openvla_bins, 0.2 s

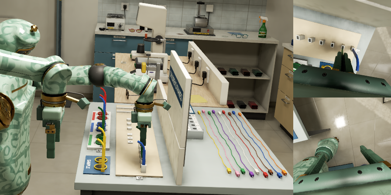R -259 134 1362, -6 96 28, 6 28 -96, 110. L -13 161 1780, -4 96 28, 6 28 -96, 7. Base. Camera 751, 6 -96 -28

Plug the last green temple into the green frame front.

128 128 128 128 128 128 255 108 118 150 127 128 128 0 128 128 128
